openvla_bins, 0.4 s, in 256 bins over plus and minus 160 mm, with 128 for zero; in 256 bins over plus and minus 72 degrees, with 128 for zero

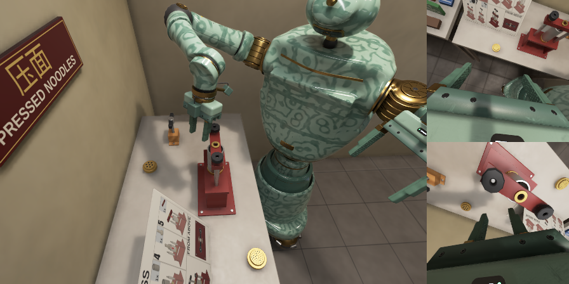R -45 -29 672, -14 79 60, 74 49 -46, 45. L 331 62 439, -52 68 51, -16 -67 73, 110. Base. Camera 734, 0 -70 -71

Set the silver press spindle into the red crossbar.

90 97 183 126 106 121 104 128 128 128 128 128 128 255 128 128 128
